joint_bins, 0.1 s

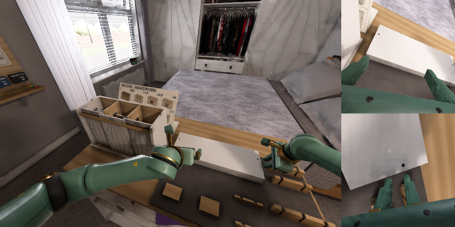R joints 48 64 -52 88 84 -71 -28, 536 -440 846, 36 3 -93, 87 -36 33, 22. L joints 61 16 -74 111 41 -93 100, 512 -52 960, 71 -35 -61, -29 -94 19, 110. Torso joints 324. Base. Head 0 34. Camera 160 0 1378, 83 1 -56, 1 -100 0

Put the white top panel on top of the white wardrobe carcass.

128 128 128 128 128 128 128 52 131 125 123 115 118 143 125 255 129 128 128 128 128 128
